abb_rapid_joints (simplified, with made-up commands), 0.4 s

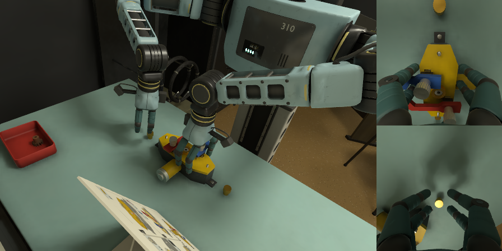R joints 97 54 -113 121 -100 75 22, 409 -203 56, 6 -6 -100, -70 -72 0, 29, tips 19 -23 131, 19 23 131, -19 23 131, -19 -23 131. L joints 101 13 -115 101 -83 65 84, 399 -8 52, 0 -1 -100, 100 0 0, 72, tips 19 44 131, 19 -45 131, -19 -46 131, -19 43 131. Torso joints 706. Base. Camera 796 229 524, -65 -45 -62, -64 76 12
T_ROB_R: MoveAbsJ [97.0,54.5,-112.6,121.0,-100.3,75.4,22.0], v10, fine, tool0;
T_ROB_R: g_MoveTo 29.4;
T_ROB_R: Set_thumb [18.6,-23.0,131.0];
T_ROB_R: Set_index [18.6,22.6,130.7];
T_ROB_R: Set_middle [-18.6,23.4,131.1];
T_ROB_R: Set_ring [-18.6,-22.8,131.2];
T_ROB_L: MoveAbsJ [100.8,12.7,-115.0,100.7,-83.1,65.3,84.0], v10, fine, tool0;
T_ROB_L: g_MoveTo 72.5;
T_ROB_L: Set_thumb [18.5,43.8,131.1];
T_ROB_L: Set_index [18.6,-44.8,131.1];
T_ROB_L: Set_middle [-18.6,-45.8,131.2];
T_ROB_L: Set_ring [-18.6,43.5,131.3];
Set_torso [706.3];
Set_base [0.0,0.0,0.0];

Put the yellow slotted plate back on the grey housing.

T_ROB_R: g_MoveTo 29.2;
T_ROB_R: Set_middle [-18.6,23.5,131.1];
T_ROB_R: Set_ring [-18.6,-23.5,130.4];
T_ROB_L: MoveAbsJ [104.3,14.3,-112.1,102.5,-79.8,68.8,83.9], v80, fine, tool0;
T_ROB_L: g_MoveTo 67.8;
T_ROB_L: Set_thumb [18.5,38.0,131.1];
T_ROB_L: Set_index [18.6,-39.1,131.1];
T_ROB_L: Set_middle [-18.6,-40.9,131.2];
T_ROB_L: Set_ring [-18.6,38.2,131.3];
